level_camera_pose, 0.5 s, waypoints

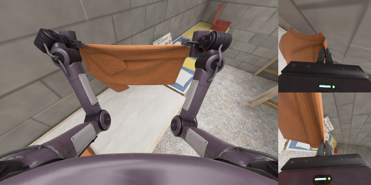R 281 254 534, 1 47 88, 0 -88 47, 4. L -326 253 533, -1 47 88, 0 -88 47, 5. Base. Head 0 52. Camera 784, 0 79 61, 100 0 0
R570564383501547588500412547004 L419563383499547588500412547005 B500500500 E500500

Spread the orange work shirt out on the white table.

R570559384500543590499410543000 L419558383499542591500409542000 E499500
